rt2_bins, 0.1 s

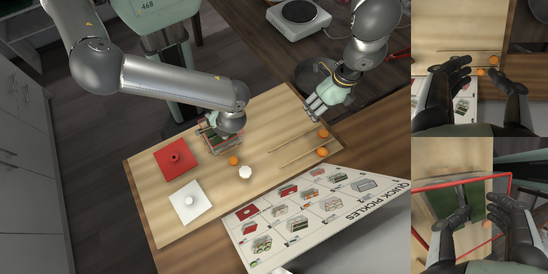R 426 6 76, -46 0 -89, -89 0 46, 26, tips 0 -23 145, 23 21 146, 0 21 146, -23 21 147. L 587 299 168, -1 -1 -100, 9 100 -1, 30, tips 0 24 145, 23 -23 146, 0 -23 147, -23 -23 146. Base. Camera 777 -138 761, -43 11 -90, 44 89 -10

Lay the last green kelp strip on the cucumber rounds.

0 128 128 128 128 128 128 195 128 128 128 128 128 128 128 128 128 128 128 128 128 128 128 128 128 128 194 128 128 128 128 128 128 128 128 128 128 128 128 128 128 128
